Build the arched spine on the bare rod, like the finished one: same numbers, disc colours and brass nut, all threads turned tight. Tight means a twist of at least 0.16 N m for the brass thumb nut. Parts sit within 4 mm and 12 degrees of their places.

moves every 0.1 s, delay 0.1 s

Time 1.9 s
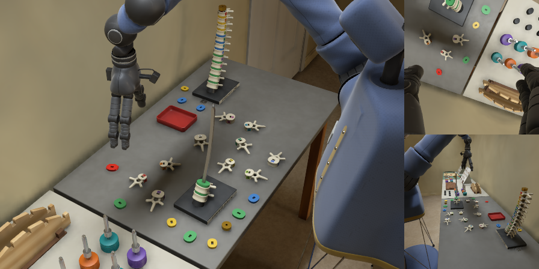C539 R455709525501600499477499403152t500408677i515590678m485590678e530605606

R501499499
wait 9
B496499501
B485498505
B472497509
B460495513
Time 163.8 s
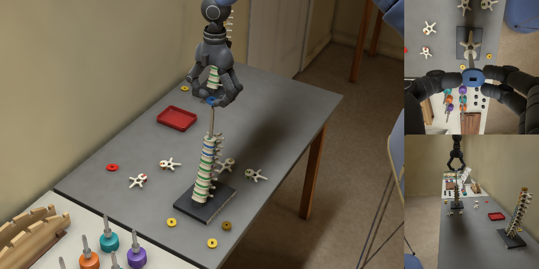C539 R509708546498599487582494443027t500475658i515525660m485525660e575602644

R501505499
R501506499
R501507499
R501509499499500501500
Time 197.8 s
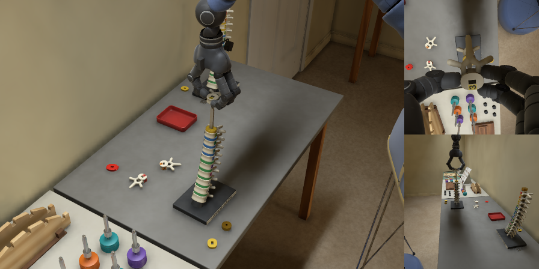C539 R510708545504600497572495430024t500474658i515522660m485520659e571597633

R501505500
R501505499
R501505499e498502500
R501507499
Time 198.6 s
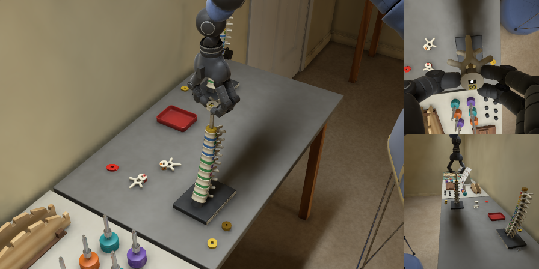C539 R510716545503600497572496430024t500474658i515522660m485520660e569600634

R501525498497500502500
R500527497497500502500e495519511
R500525497497500503500
R500515498
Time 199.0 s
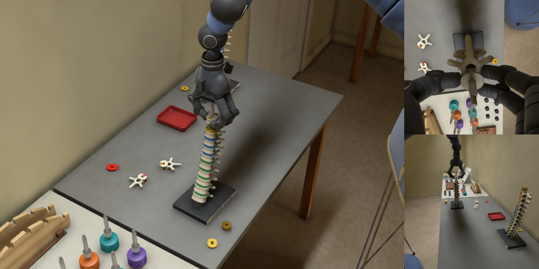C539 R509727545500600493572495430024t500474658i515522660m485520660e567607638

R501507498498500501500t500504499i500494498m500495498
R501502498t500501499i500498499m500498499
Rt500499500i500501500m500501500
Rt500498500i500502500m500502500
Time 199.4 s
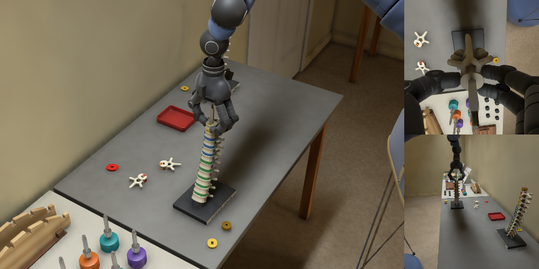C539 R509731545499600490572494431025t500474658i515522660m485520660e566611641

Rt500497500i500504500m500504500
Rt500496500i500504500m500504500
hold
Rt500499500i500503500m500504500
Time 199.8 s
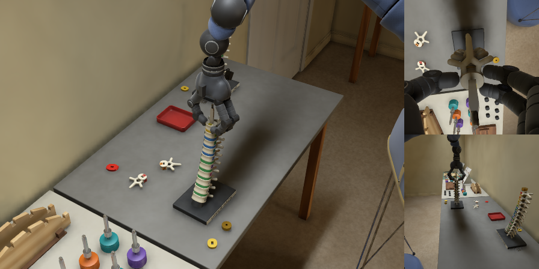C539 R509731545499600490572494431032t500470658i515526661m485523660e567611641

Rt500501500m500504500
Rm500503500
hold
hold
R501490500
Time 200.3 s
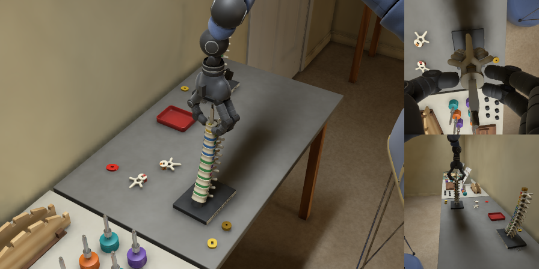C539 R509731545499600490572494431035t500470658i515528661m485527660e567611641

R501483498
R498484488500499500500
R493494475501498500500e487495477
R488511461501497500500e475504464
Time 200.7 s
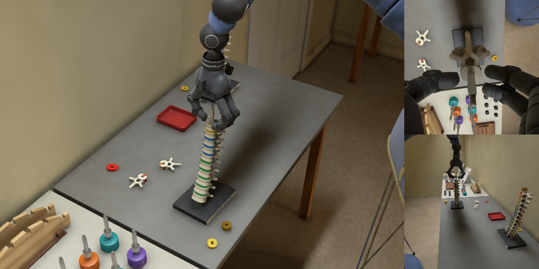C539 R509726543499599490572494431035t500471658i515528661m485527660e567609640

R485526451501497500500e468514458
R485533449500497500500e467519455
R486533450500496501500
R489534453500495501500
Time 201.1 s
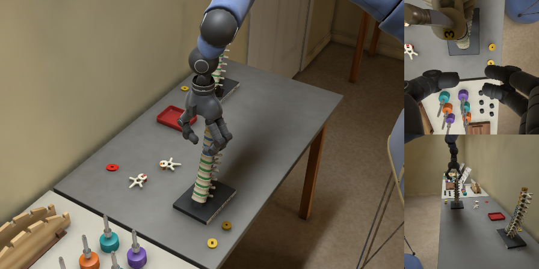C539 R502735524500600492575494434035t500471658i515528661m485527660e554612621

R491536455500494501500
R494538459501491501500
R498540464501489501500e481522459
R504541472501486501500
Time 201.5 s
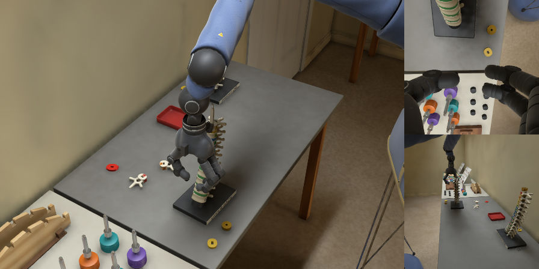C539 R497752505501600493582495442035t500471658i515528661m485527660e542622601

R509541479502482501500
R515541488502480501500
R518539494502479502500
R521539499502478502500e494514483
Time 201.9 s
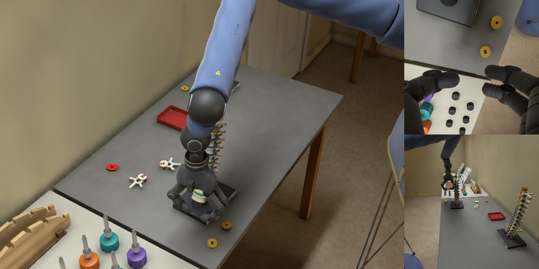C539 R500770495502600496594497465035t500471658i515528661m485527660e536631587

R521537499502478502500
R517528499502483501500
R512519500502489501500
R506509500501494501500
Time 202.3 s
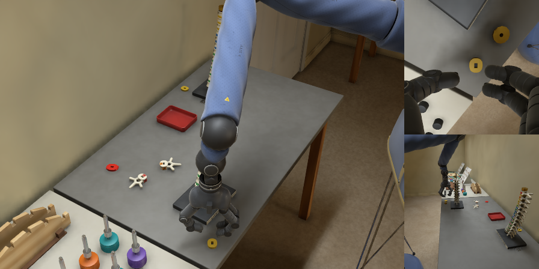C539 R509786495501600500600499496035t500471658i515528661m485527660e534636581

hold
hold
R501503499
R501508498500501500500
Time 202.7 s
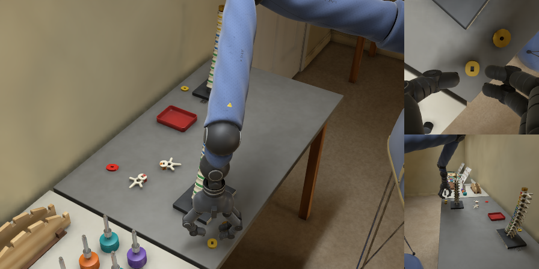C539 R510789495500600500600500501035t500471658i515528661m485527660e533637579

R500513498
R500517498500501500500
R501517499
R501514499e497511497
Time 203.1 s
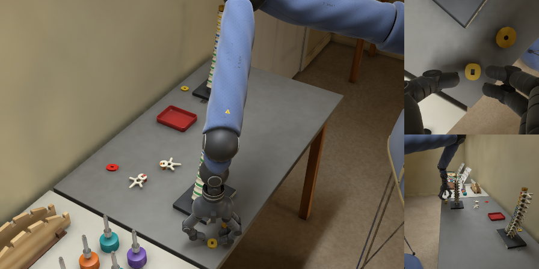C539 R510795494500600500600500500035t500471658i515528661m485527660e532642578

R501510499e498508497
R501506500e498508499
R501502500e499504501
Re500501500
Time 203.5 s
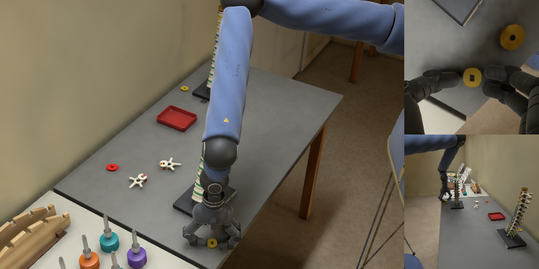C539 R510800494500600500600500500034t500471658i515528660m485527660e531645577

hold
Rt500505500i500496500m500496500
Rt500508501i500493501m500493501
Rt500502500i500499500m500499500
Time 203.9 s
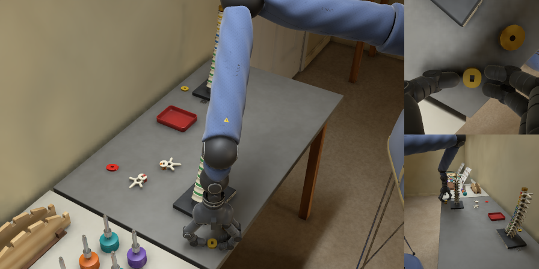C539 R510800495500600500600500500033t500471658i515527660m485527660e531645577

Rt500503499i500498499m500498499
Rt500505497i500496498m500496498
hold
hold
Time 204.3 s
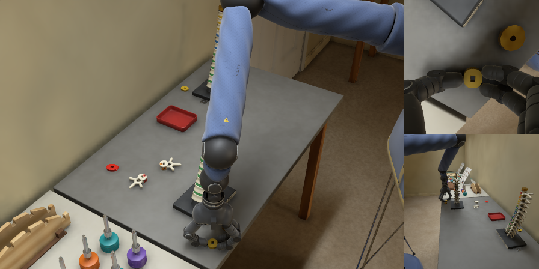C539 R510800495500600500600500500023t500477657i515523659m485523659e531645577

Rt500503499i500496499m500497499
hold
Rt500504499m500496499
Ri500496499
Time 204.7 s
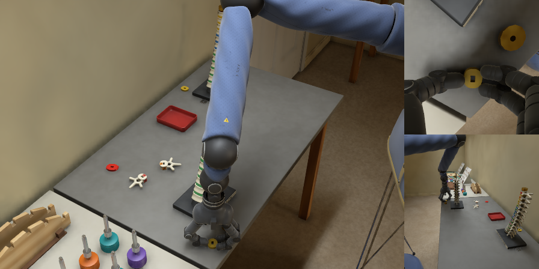C539 R510800495500600500600500500020t500479657i515521659m485521659e531645577

hold
Rm500496499
Rt500505499i500495499
hold
R500500499
R500501499
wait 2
R501492499
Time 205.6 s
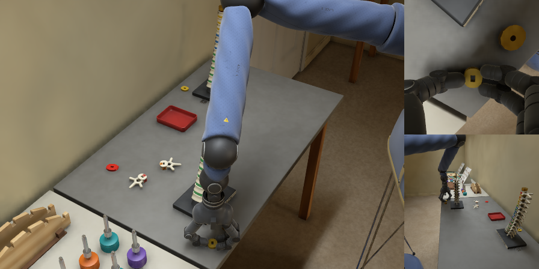C539 R510800495500600500600500500020t500479658i515521660m485521660e531645577

R501481500
R501466503500498500500i500494497m500495498
R502454507500495500500e510465513
R502445513500491500500
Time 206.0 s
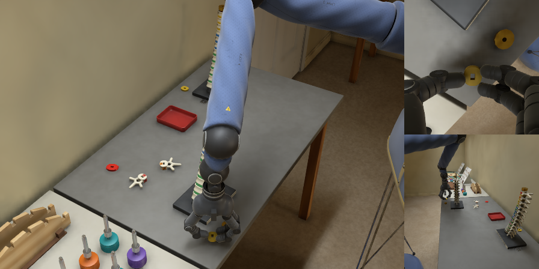C539 R510789496500600500600500502019t500479658i515521660m485520659e533639580

R502443519500488500500
R502443523501486499500t500506497e520456525
R502442525501484499500e524454524
R502441524501484500500e526456525
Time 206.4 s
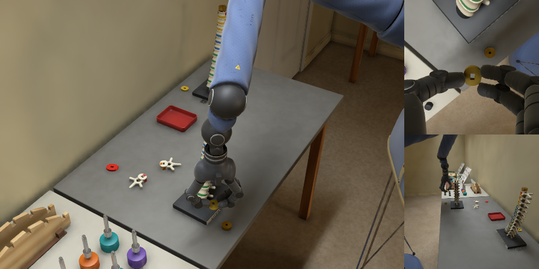C539 R511764505499600500598501521019t500479659i515521660m485520659e541619590

R502441524500484500500e528458526
R502442524500484499500e529460524
R502442525501484499500e531462523
R502443524501484499500e531465521
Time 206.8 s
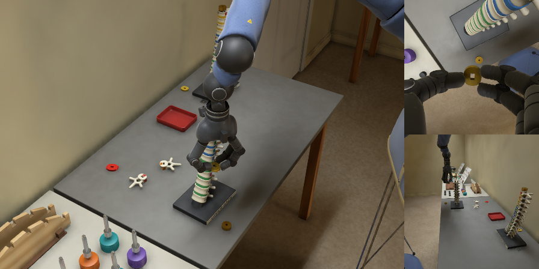C539 R511739516499600499590501544019t500479659i515521660m485520659e554599601

R502445523501485499500e532468520
R502448525501485499500e532471519
R502453527501485499500e531474519
R502461530501485500500e529479520
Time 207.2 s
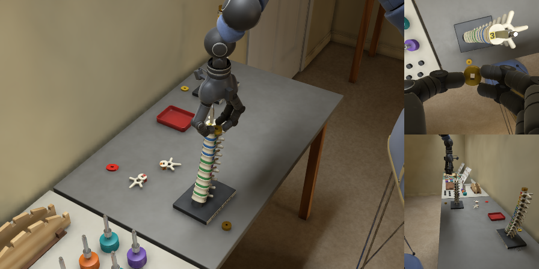C539 R512715528499600499577501564019t500479659i515521660m485520659e569584611

R502471532501486500500e526485521
R502484526500489499500e517492517
R502494517500493499500
R501499509501497500500
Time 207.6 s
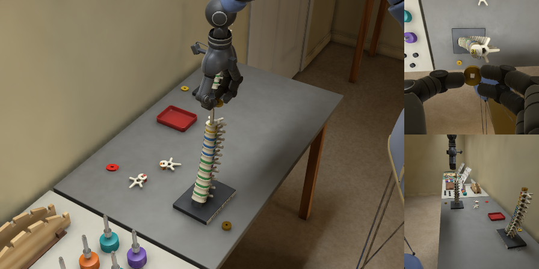C539 R513705540500600498563501578019t500479659i515521660m485520659e581576619

R501499504501498500500
R502499501501499500500
hold
R501499499
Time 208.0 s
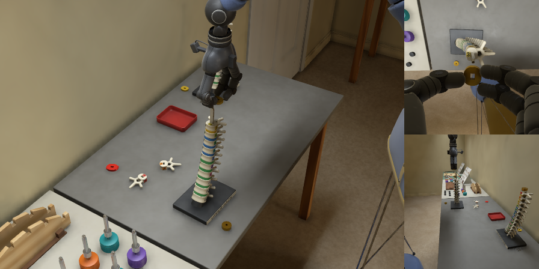C539 R513705543500600499561501579019t500479659i515521660m485520659e583576621

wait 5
R501498498
hold
hold
hold
R499498501499500500500
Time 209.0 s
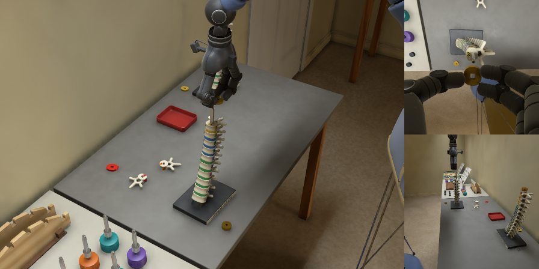C539 R513705542500600499561500579019t500479659i515521660m485520659e583576621

R497498503t500506496m500497499
R495501504
R494504503499501500500
R495505502e494510508
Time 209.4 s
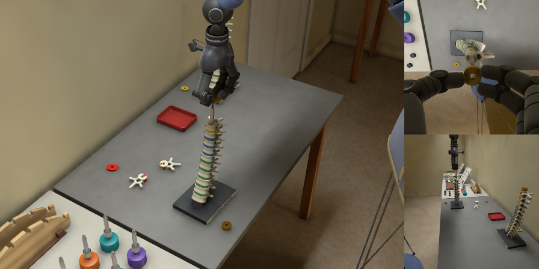C539 R511706544500600498561501579019t500479658i515521660m485520660e583577622

R498504501500500501500e493513509
R500504500e492514509
R501504499e492513508
R501504499
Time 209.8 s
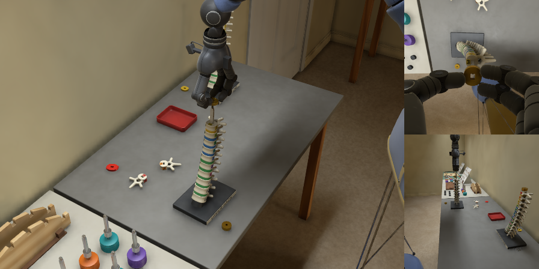C539 R510708545499600497562502579019t500479658i515521660m485520660e580581625

R501504498
R501503498
R501502498
hold
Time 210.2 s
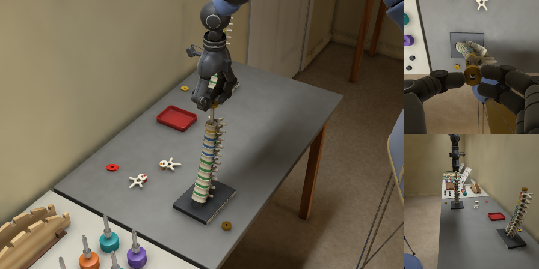C539 R510710545499600498562502579019t500479658i515521660m485520660e578583626

hold
hold
R501503499499500500500
R501507499
R501510499499500501500
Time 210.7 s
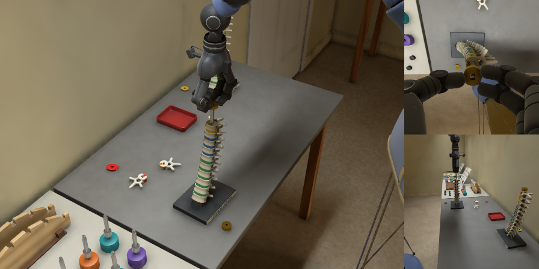C539 R510712545500600497562503579019t500479658i515521660m485520660e578584627

R501512499498500502500
R501515499498500502500
R501517499498500502500
R501517498498500502500
